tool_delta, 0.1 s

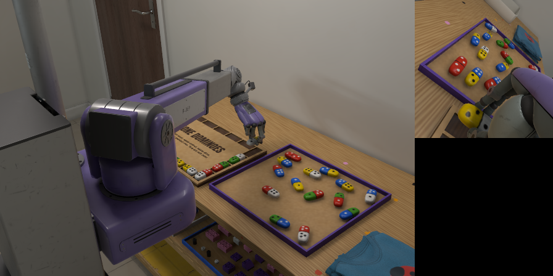R 118 813 1415, 0 100 0, 60 0 -80, 24, tips 15 25 122, 23 64 123, 6 64 123, -8 28 64, -17 31 57. Base. Camera 883, -3 49 87, 100 6 0

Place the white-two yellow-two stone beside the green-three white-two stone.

R498500499500500500485t501513496i499494499m500494498r500500500l500500501 B499500500
